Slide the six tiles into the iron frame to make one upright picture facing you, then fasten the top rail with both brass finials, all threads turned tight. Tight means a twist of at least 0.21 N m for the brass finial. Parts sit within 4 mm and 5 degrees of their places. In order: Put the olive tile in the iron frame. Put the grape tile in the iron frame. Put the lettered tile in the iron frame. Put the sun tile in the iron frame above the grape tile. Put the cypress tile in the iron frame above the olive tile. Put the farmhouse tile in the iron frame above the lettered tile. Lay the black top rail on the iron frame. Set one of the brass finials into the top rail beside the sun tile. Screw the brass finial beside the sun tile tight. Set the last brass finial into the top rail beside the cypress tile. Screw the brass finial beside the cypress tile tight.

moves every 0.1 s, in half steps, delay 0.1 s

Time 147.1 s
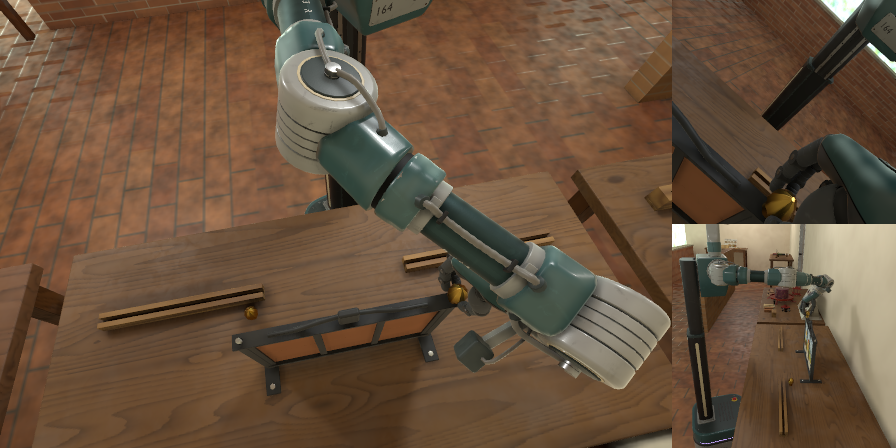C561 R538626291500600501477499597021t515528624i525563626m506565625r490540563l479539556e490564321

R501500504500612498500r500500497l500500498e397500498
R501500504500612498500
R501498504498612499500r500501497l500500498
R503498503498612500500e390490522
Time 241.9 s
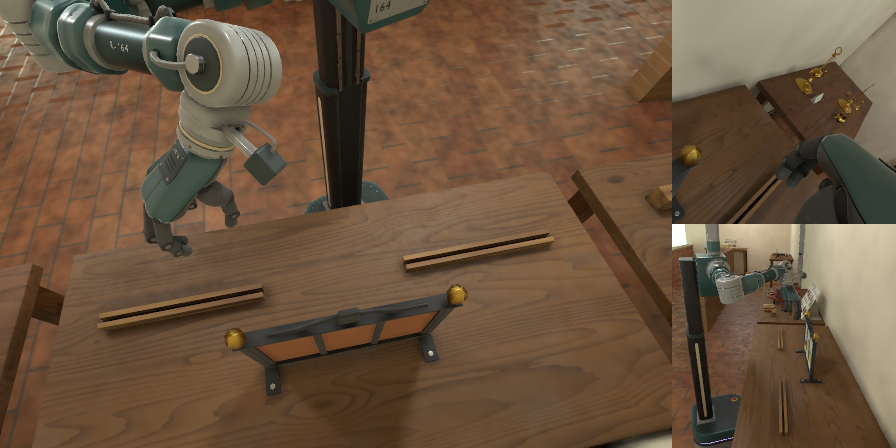C561 R450600305500600500414500448051t514514624i524580625m506580625r490541566l479539560e404562364

hold
hold
hold
hold
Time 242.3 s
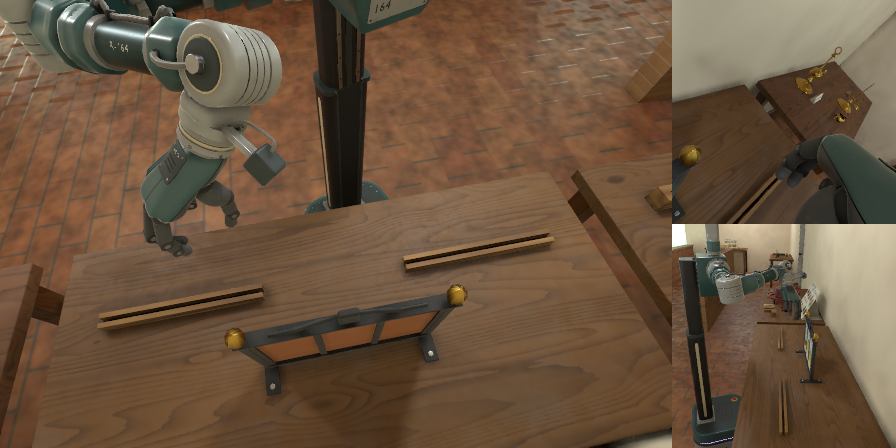C561 R450600305500600500414500449051t514514624i524580625m506580625r490541566l479539560e404562364

hold
hold
hold
hold
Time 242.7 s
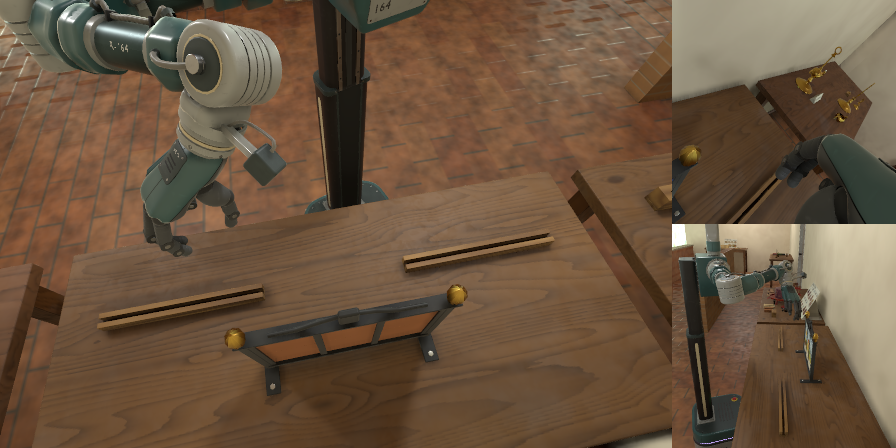C561 R450600305500600500414500449051t514514624i524580625m506580625r490541566l479539560e404562364

done
